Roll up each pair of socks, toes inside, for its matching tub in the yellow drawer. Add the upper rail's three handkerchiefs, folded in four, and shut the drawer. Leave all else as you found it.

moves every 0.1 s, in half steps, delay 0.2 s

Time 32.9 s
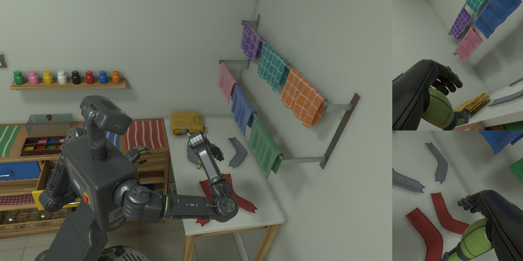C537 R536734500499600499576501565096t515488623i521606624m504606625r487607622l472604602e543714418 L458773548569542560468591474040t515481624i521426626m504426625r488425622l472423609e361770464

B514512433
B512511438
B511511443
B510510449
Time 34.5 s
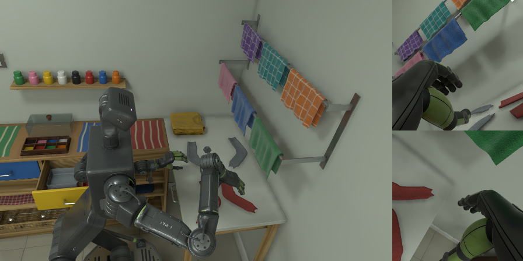C537 R553734460499600499597501524096t515488623i521606624m504606625r487607622l472604602e522714383 L506773538588542522459591491040t515481624i521426626m504426625r488425622l472423609e381770508

hold
R497500503501500502500
R494502509505502505500
R488506514510502509500e499500498
R485510521515502514500e499498498
R479512528520506519500e499498496
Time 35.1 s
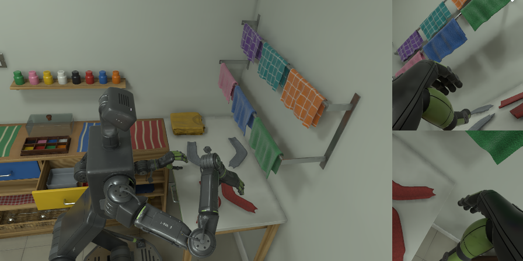C537 R552734460497600501597503523096t515488623i521606624m504606625r487607622l472604602e522714384 L506773538588542522459591491040t515481624i521426626m504426625r488425622l472423609e381770508

R473514533525508525500e498502493
R468512537530510530500e497502495
R463510542532514537500e497504495
R457506547535518544500e497506495
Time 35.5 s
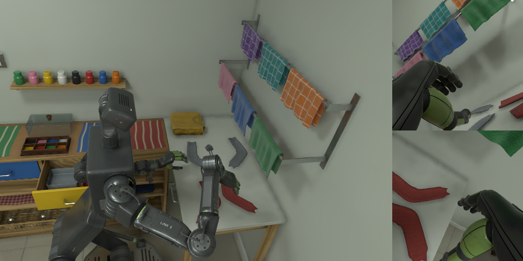C537 R547737467484597516597513520096t515488623i521606624m504606625r487607622l472604602e522714383 L506773538588542522459591491040t515481624i521426626m504426625r488425622l472423609e381771508

R455500551538522553500e497504495
R453494550539526559500e496508493
R455482551539532565500e496506493
R460472552539536574500e496506493
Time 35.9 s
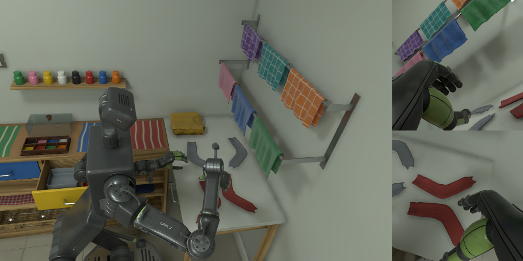C537 R538738478458580544591540514096t515488623i521606624m504606625r487607622l472604602e521715382 L506773538588542522459591491040t515481624i521426626m504426625r488425622l472423609e381770508

R467464550539540584500e496504493
R481454545537546592500e494506490
R498446541533550599500e496506493
R514442534531552607500e494506490
